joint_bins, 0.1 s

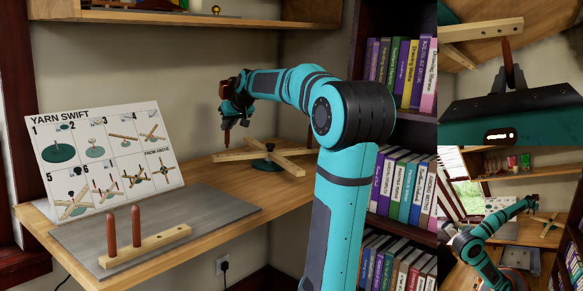R joints 29 -8 104 13 43 -20, 650 -293 170, 65 -18 -74, 27 96 0, 17. Camera -299 657 481, 69 -67 -28, -69 -72 2

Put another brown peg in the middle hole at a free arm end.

128 128 129 128 127 127 0
